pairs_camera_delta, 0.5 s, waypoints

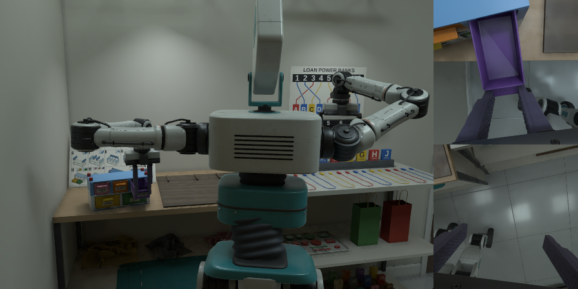R 489 -1 1513, -1 98 19, 99 3 -12, 128. L -290 184 1470, -3 97 24, 94 -6 35, 39. Base. Camera 1416, 1 -98 -19

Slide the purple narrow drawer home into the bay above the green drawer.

R: position x=+0 y=+0 z=+0 | L: position x=-19 y=-19 z=+58 rotation rx=-2.9 ry=-2.8 rz=-1.4 grip=-38 | base forward=+0 left=+0 turn_left=+0.0
